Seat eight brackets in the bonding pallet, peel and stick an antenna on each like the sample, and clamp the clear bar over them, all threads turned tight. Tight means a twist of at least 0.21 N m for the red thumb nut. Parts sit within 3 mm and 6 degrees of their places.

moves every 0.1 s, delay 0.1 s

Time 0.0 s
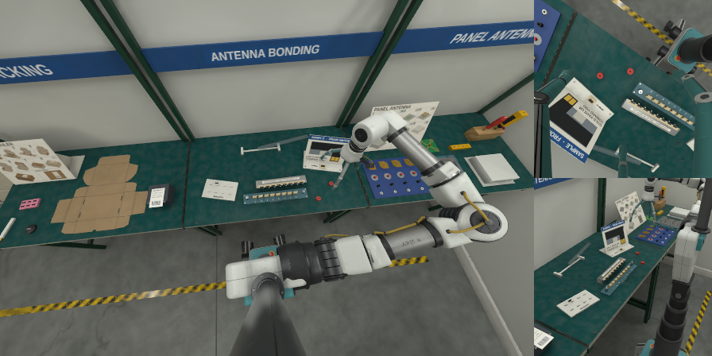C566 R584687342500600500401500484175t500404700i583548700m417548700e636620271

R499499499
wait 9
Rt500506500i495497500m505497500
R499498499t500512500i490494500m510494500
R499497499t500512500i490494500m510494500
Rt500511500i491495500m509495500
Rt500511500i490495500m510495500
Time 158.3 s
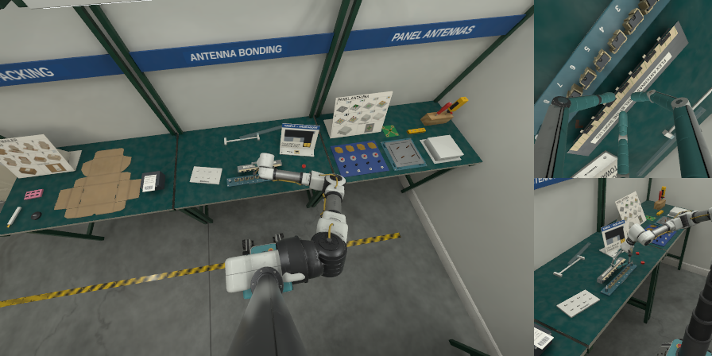C566 R490775396485592537466460585030t500478699i519511700m481511700e582700328

R499499498
hold
R499499499
R499503499
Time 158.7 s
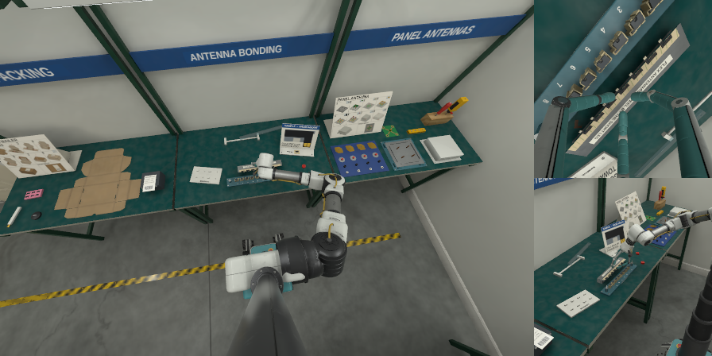C566 R489776396485592536465461585030t500478699i519511700m481511700e581700328

R499507500
R499509501
R499509503
R498506505
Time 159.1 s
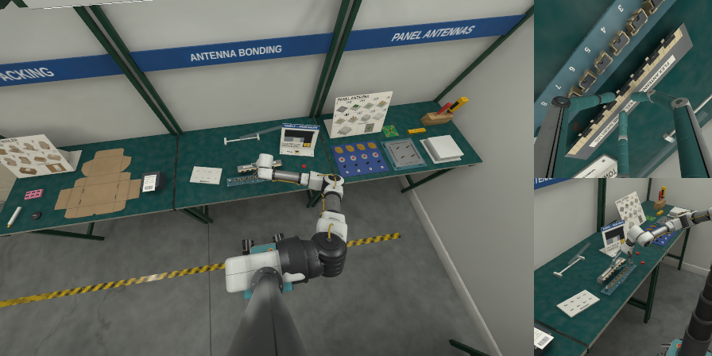C566 R489778396485592536465461585030t500478699i519511700m481511700e581701328

R498503506
R498500507
R498499507
R498498505
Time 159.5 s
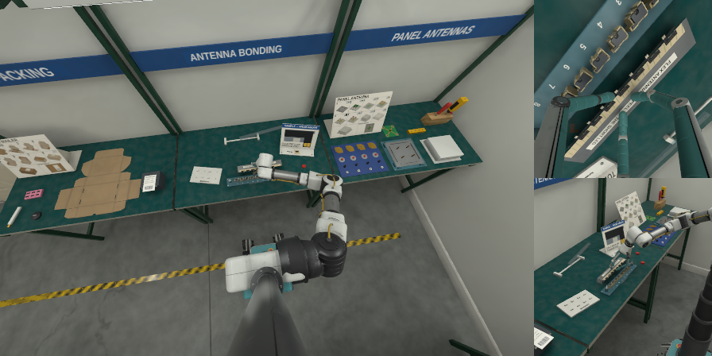C566 R489779398485592536465461585031t500477700i519511700m481511700e579701328

Rt500503500
hold
Rt500506499
Rt500507499
Rt500508499
Rt500509498
R499499504t500509498
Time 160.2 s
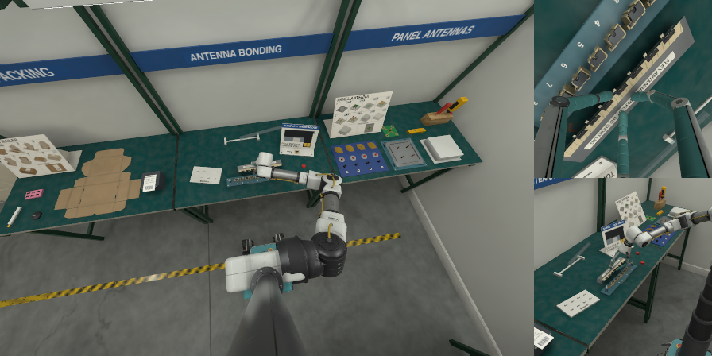C566 R488779399485592536465461585033t500475700i519511700m481511700e578701329

R498499507t500510498
Rt500510498
Rt500511498
Rt500513497
Rt500511497
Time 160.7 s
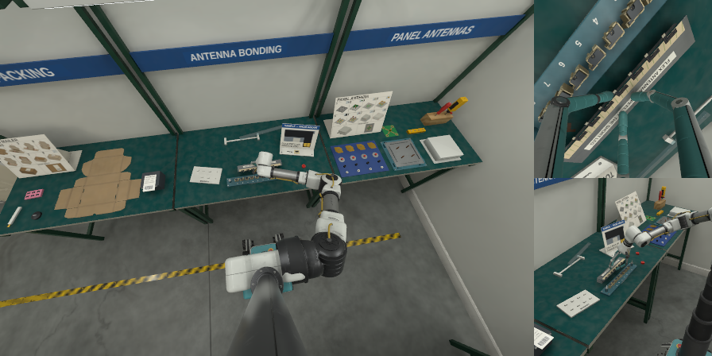C566 R488779400485592536465461585031t500477700i518511699m481511700e578701330

hold
R499499501i501498500
Ri501497500
Rt500507498
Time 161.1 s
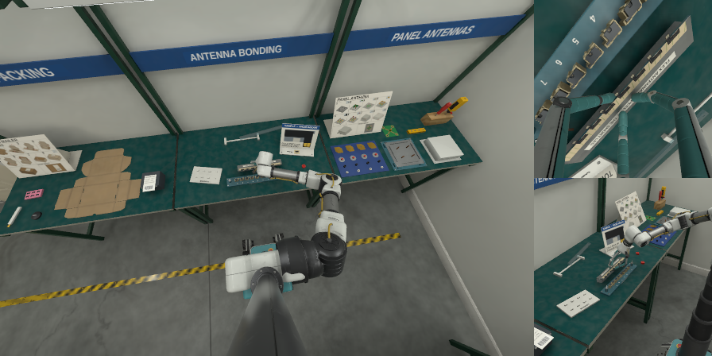C566 R488779400485592536465461585029t500481699i518512699m481511700e578701329

Rt500506498
Rt500503499i504498501m498501500
Rt500502499
Rt500501499i505499501m498501500
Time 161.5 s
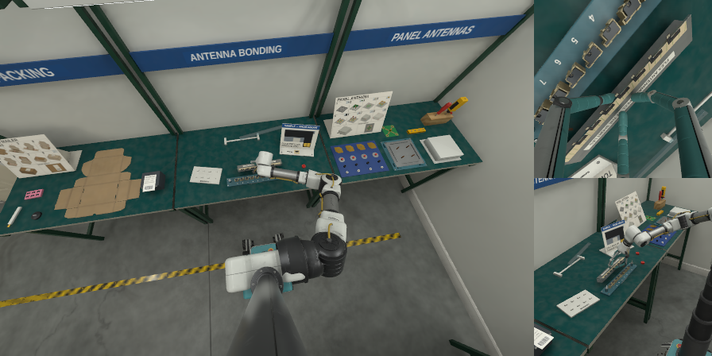C566 R488779401485592536465461585029t500481699i518512699m481511700e578701330

R499500500t500499499i507501501m497502500
R499499501501500500500m498501500
R499499501t500497499i508502501m496502500
R499499501502500500500i506502500m498501500
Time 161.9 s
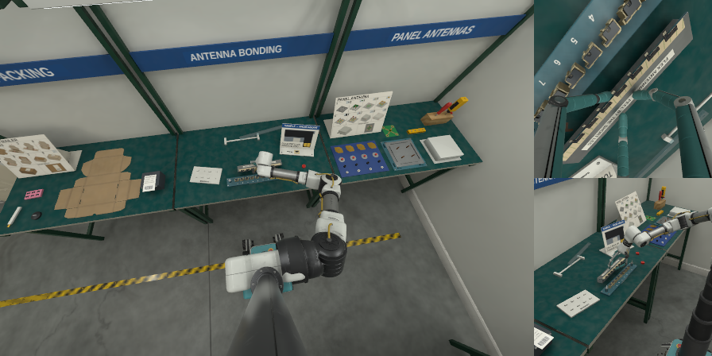C566 R488779401485592536465461585039t500474699i523512700m478513700e578701329

R499499502t500497499i504503500m496502500
R499498502502500500500i500503500m497502500
R499498502t500499500i501503500m495503500
R499498502t500500499i502502500m496503500
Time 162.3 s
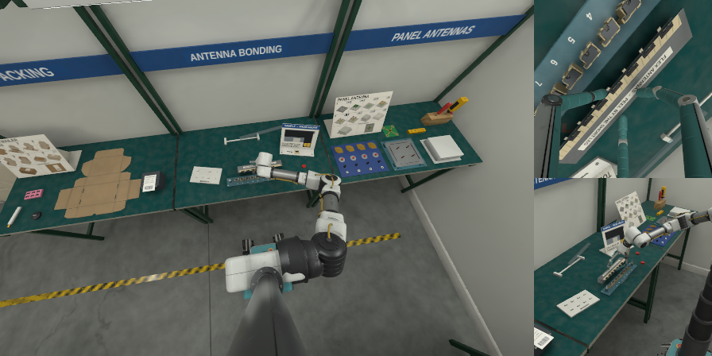C566 R488780401485591538465459584052t500465699i529515700m474515700e578702329

R499498502501500501500t500500499i503502500m496502500
R499498502t500500499i503502500m497502500
R499499502502500501500t500499500i503502500m496502500
R499499502t500499500i504502500m496502500
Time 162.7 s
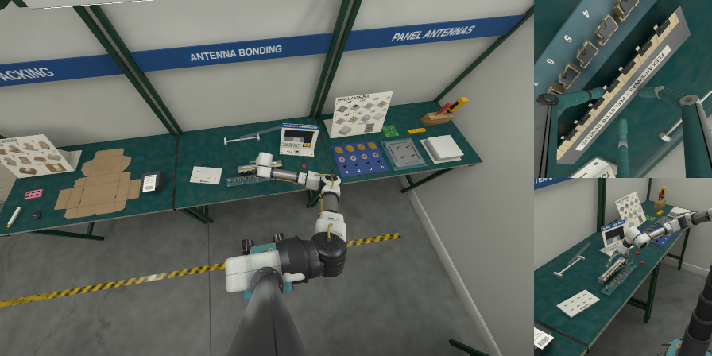C566 R487780402484591539466458584061t500461699i531518700m469518700e578702328

R498500502t500499500i504502500m496502500
R498500503501500500500t500498500i503502500m497502500
R497501502501500500500t500497500i503502500m497502500
R498500502
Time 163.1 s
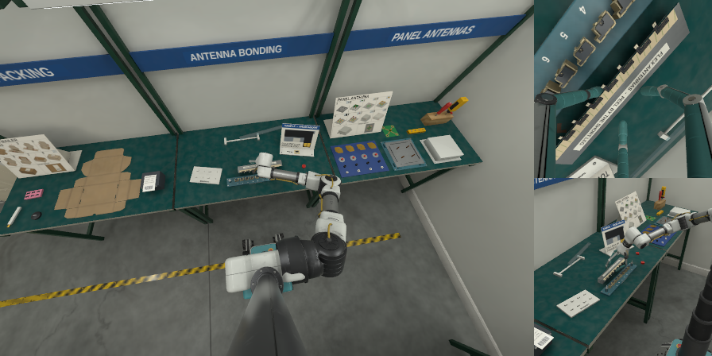C566 R487780403484590540466457583070t500457699i536520700m464520700e577702328

R498501501502500500500m498501500
R499501500
Rt500501501
hold
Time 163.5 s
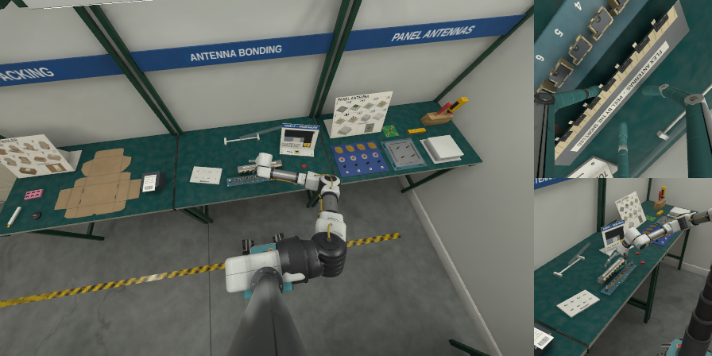C566 R487780404483589541466455583075t500455699i537521700m462522700e577703328

Rt500501500
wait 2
R498499502
R498499505
R497499508
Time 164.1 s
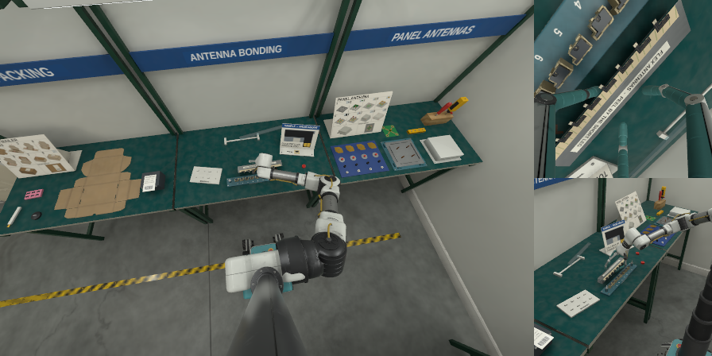C566 R487781404483589542466455583074t500456699i537521700m462522700e577703328

R497499510
R497499511
R497499511t500504500
R497499509t500506500
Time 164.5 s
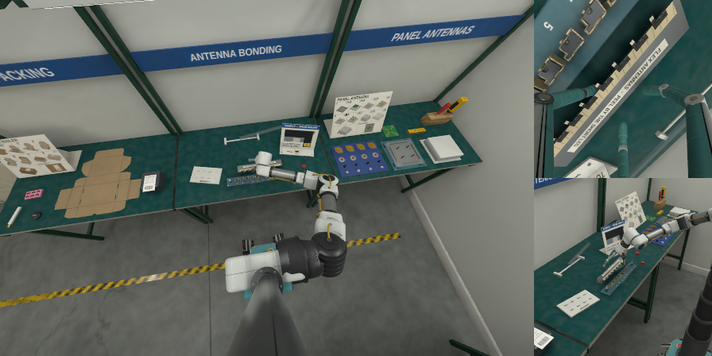C566 R486781407484590541466456583078t500451699i537521700m462522700e575703329

R498499507501500501500t500509501
Rt500511500
Rt500514500
Rt500516500
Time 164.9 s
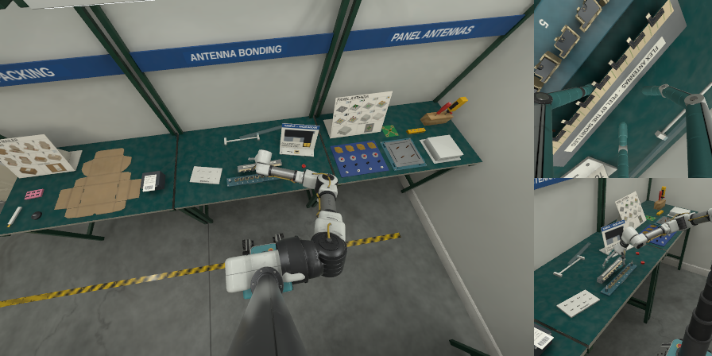C565 R485780408483590540466456583080t500447700i537521700m462522700e574702331

Rt500517500
Rt500519499
Rt500520499
Rt500521499
Rt500521499
Rt500521498
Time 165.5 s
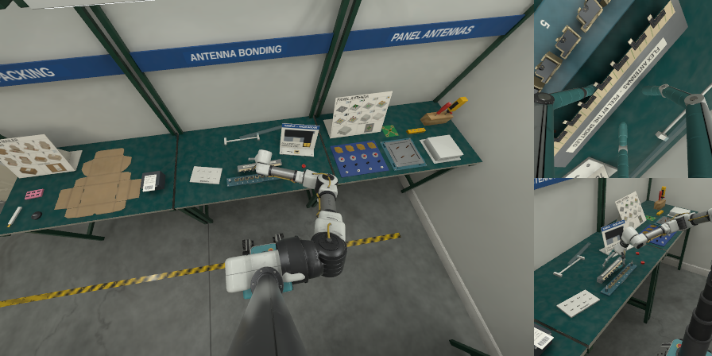C565 R486781408483590540466457584078t500451700i537521700m462522700e573702331

Rt500521498
hold
Rt500519498
Rt500517497
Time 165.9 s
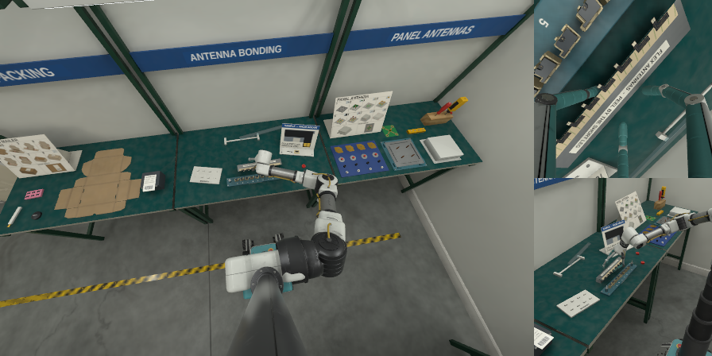C565 R486781408483590540466456583074t500457700i537521700m462522700e573702330

hold
hold
Rt500512498
hold
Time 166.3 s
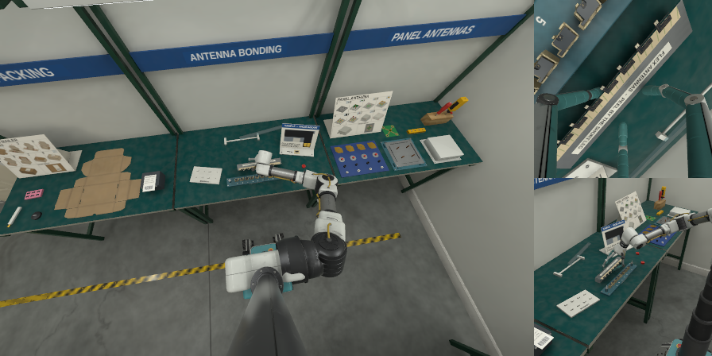C566 R485782408483590541466456583071t500461699i537521700m462522700e574703329

Rt500509499
Rt500508499
Rt500507499
Rt500505499
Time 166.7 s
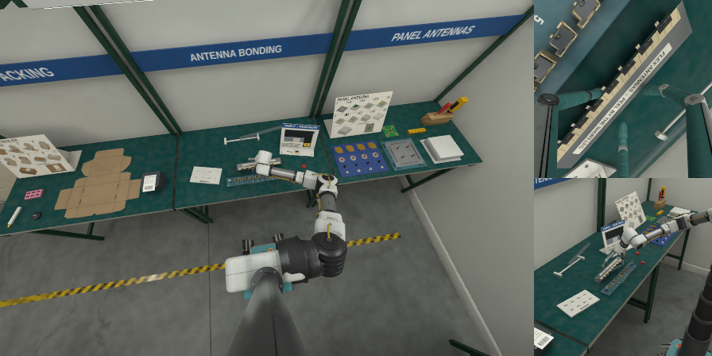C566 R485781408483589541466455583070t500462699i537521700m462522700e574703329

Rt500504500
R499497501t500503500
R499497503t500502500
R498498506t500501500e497495504
R498498509
R497498511t500501500
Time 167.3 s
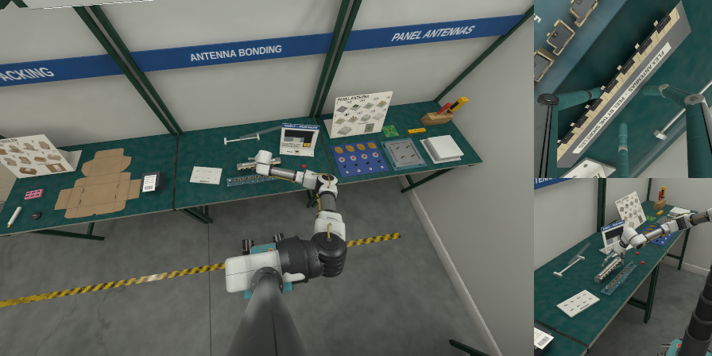C566 R485781409483589541467455583072t500460699i537521700m462522700e573702330

R497498511
R497499512t500503499
R498499512
R498499514
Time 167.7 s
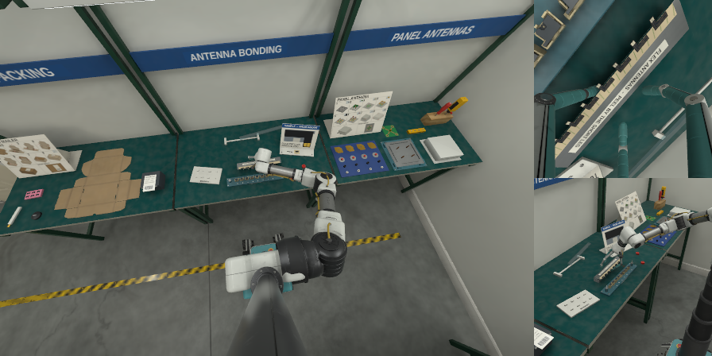C565 R485781412483590541466456583076t500453699i537521700m462522700e571701332

R498499514t500510500
R498500515t500513500
R499500514t500517500
Rt500520500
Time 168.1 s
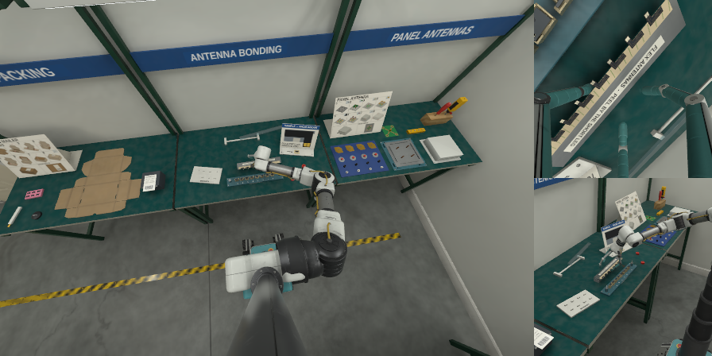C565 R484780415483590540467457584081t500446699i537521700m462522700e569700333

Rt500523500
Rt500525500
Rt500527499
Rt500526498
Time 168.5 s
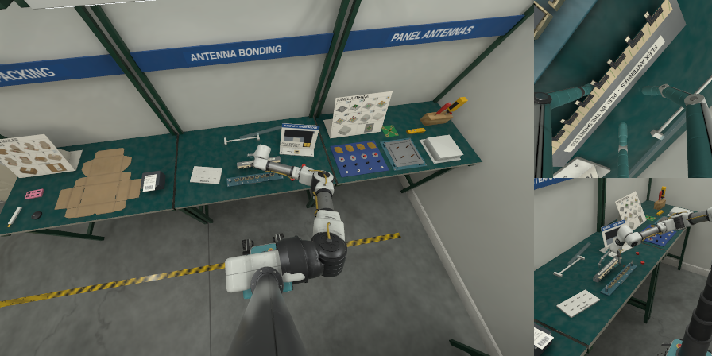C565 R484781416483590539467457584080t500447700i537521700m462522700e568700334

Rt500525498
hold
Rt500520498
hold
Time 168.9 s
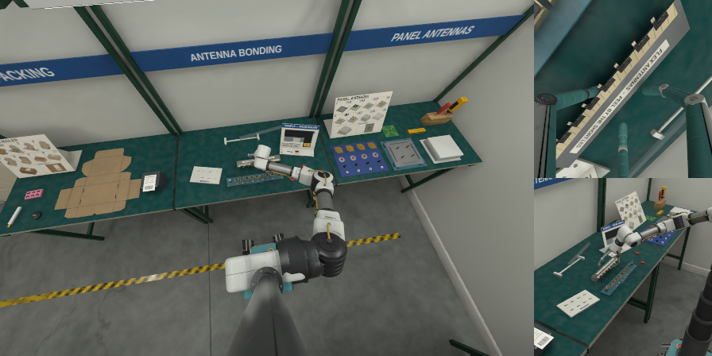C565 R484781416483590540466457584074t500457700i537521700m462522700e568700333

Rt500516497
Rt500514497
Rt500512498
Rt500510498
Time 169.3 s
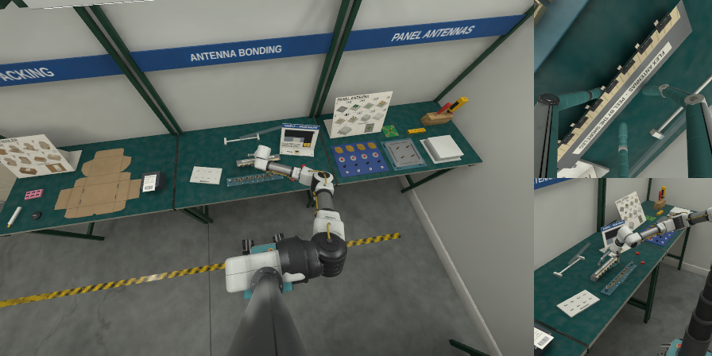C566 R484781416483590541466456583070t500462699i537521700m462522700e568701332

Rt500508499
Rt500507499
Rt500506499
Rt500505499
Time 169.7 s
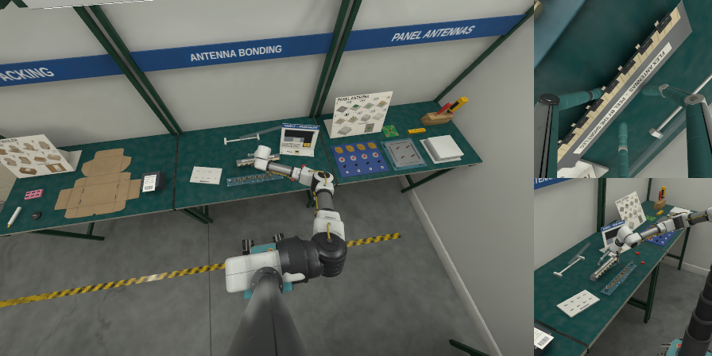C566 R484781416483589541466455583070t500462699i537521700m462522700e568701332

Rt500503499
Rt500502499
Rt500502500
R500498498t500501500
R500498493t500501500
R501498489t500501500
R502498484t500499500
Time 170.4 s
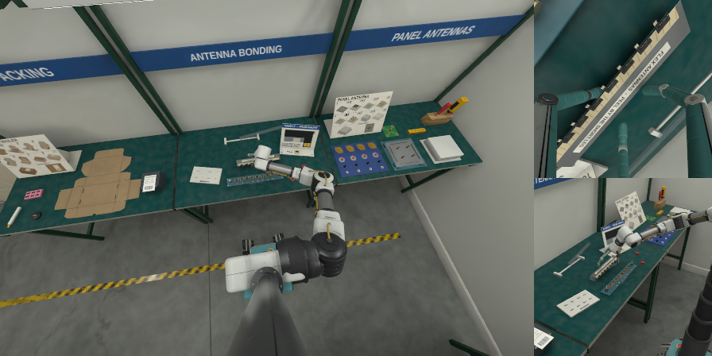C566 R484781416483589542467455583071t500460699i537521700m462522700e569701332

R502497482t500496501
R502494482t500496501
R503491482t500497500
R503488483
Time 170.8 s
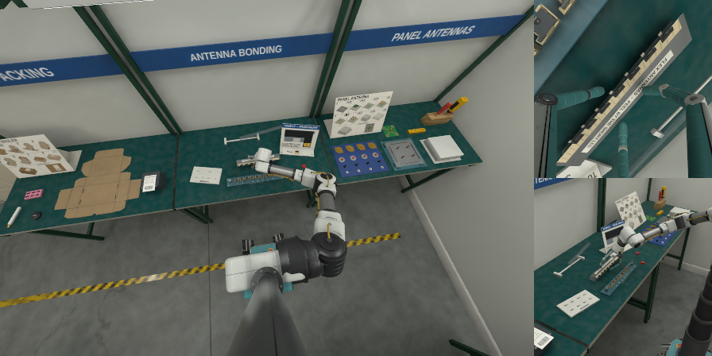C566 R485780412483589542467455583073t500458700i537521700m462522700e572701330

R503485485
R504482489
R505480494e511490503
R505479497
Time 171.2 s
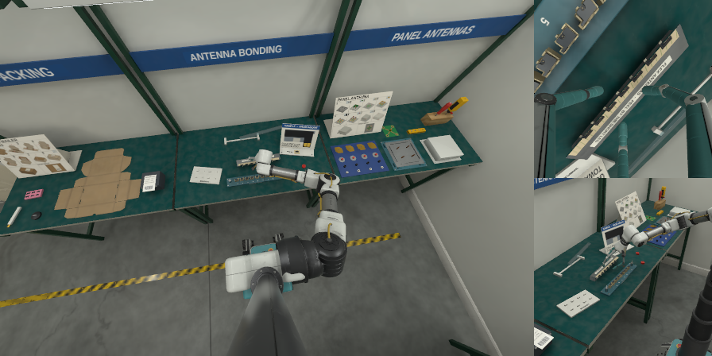C566 R486776407483589542467455583074t500456699i537521700m462522700e576701330

R506482499501502501500t500505500i495497500m505497500
R509489498501506504500t500511500i490494500m510494500
R511496496502509507500t500512500i489494500m510494500
R513500495503512510500t500512500i489494500m511494500
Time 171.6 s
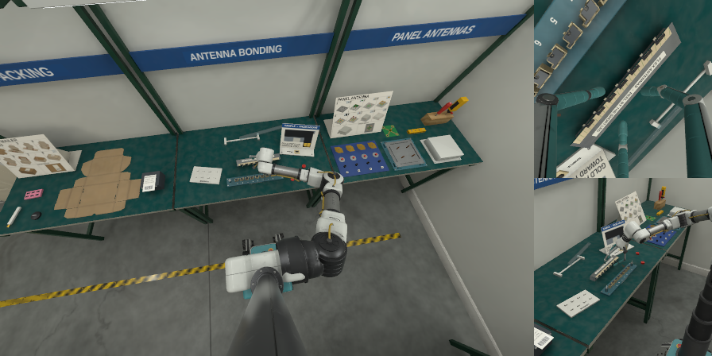C566 R488770407482589543469454583063t500462699i533519700m467519700e580698330

R514501495503513511500t500512500i489494500m511494500
R514503495503513511500t500512500i489494500m511494500
R514502495503513511500t500512500i490494500m511494500
R513503495503512512500t500505499i493496498m507496498
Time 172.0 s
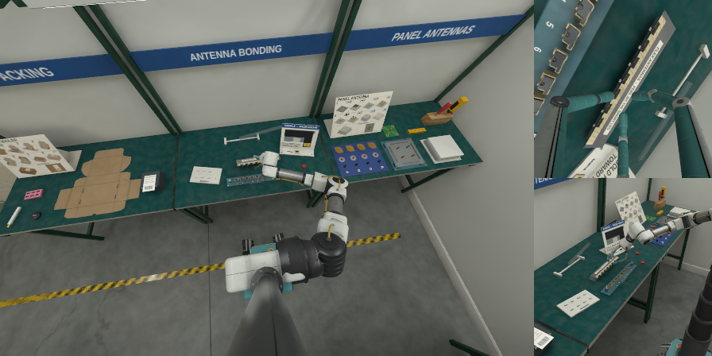C566 R492771406479585548485449585031t500478699i519511700m481511700e586702325

R514503495503512512500t500516494i478487491m521488491
R513503495503512512500t500502500i497498499m503498499
R514503495503512512500t500510497i488493496m511493496
R513502495502512512500t500494503i507505504m494504504
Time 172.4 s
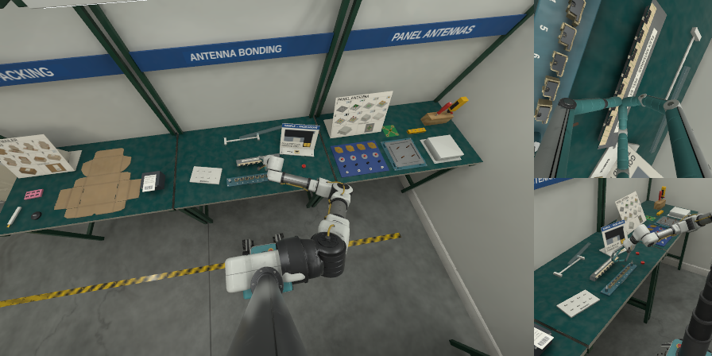C566 R496772405475581553503446584000t500491696i505502696m494503696e591706319

R514502495502512513500t500495502m494504503e518509479
R514503495502511513500
R513503495502511513500
R514503495502511513500
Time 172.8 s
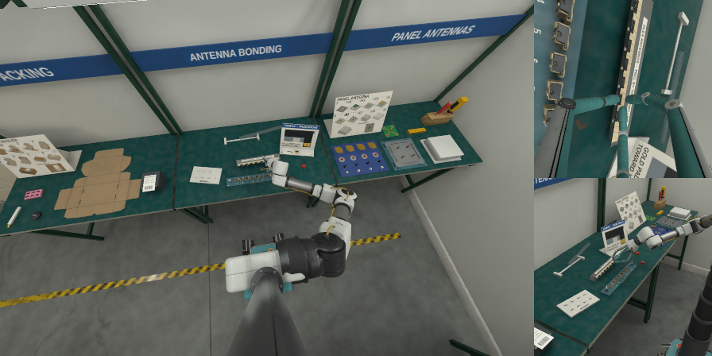C566 R501773405472576558521446581013t500486699i511506700m489506699e596710312

R513503495502511513500
R514503495502511513500
R514503495502510514500
R514503495501510514500
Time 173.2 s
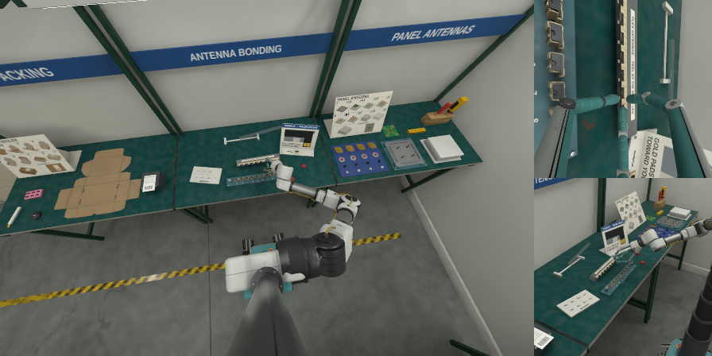C566 R505774404468571563538449577014t500486699i511507700m488507699e600713305

R513503495501510514500
R513503495501510514500
R512505496501509513500
R510509497501507510500
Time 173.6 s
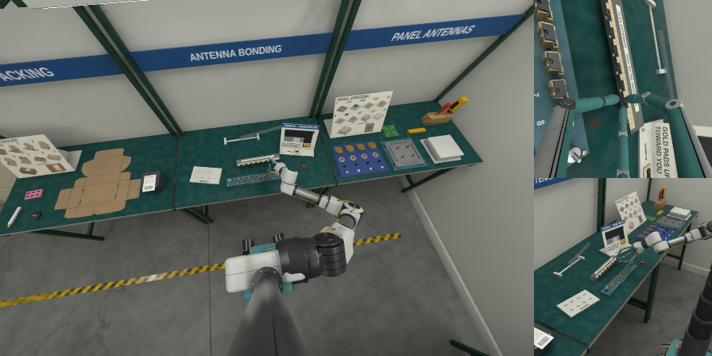C566 R509774403465565567554455572014t500486699i511507700m488507699e603717297

R506510497501505507500
hold
hold
hold
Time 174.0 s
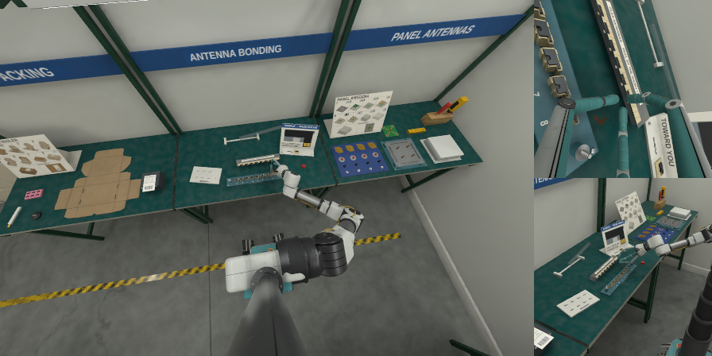C566 R511777402463562570562460568014t500486699i511507700m488507699e604721291

hold
R499499504e501495505
R498499508e499495508
R498498512e497496510
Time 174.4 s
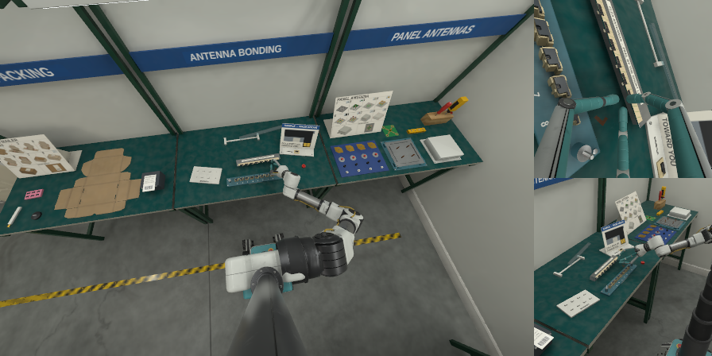C566 R511778403463561570563460567014t500486699i511507700m488507699e603721291

R497499512
R498499508
hold
hold
